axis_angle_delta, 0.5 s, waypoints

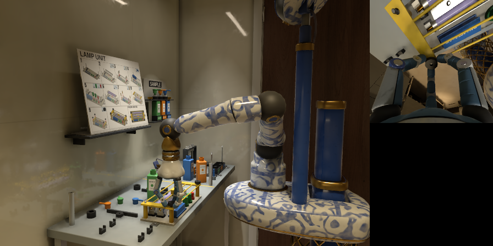R 347 341 77, -2 0 -100, -87 -50 1, 26, tips 0 -21 146, 18 11 146, -18 10 147. Base. Camera -34 1228 430, 35 -93 -8, -94 -35 0

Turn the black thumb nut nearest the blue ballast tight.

position: 0.0 0.0 0.0; rotation: 0.01 0.00 1.00 63.9; gripper: 3.3; thumb: 0.0 -0.3 0.0; index: 0.3 0.1 0.0; middle: -0.3 0.2 0.0
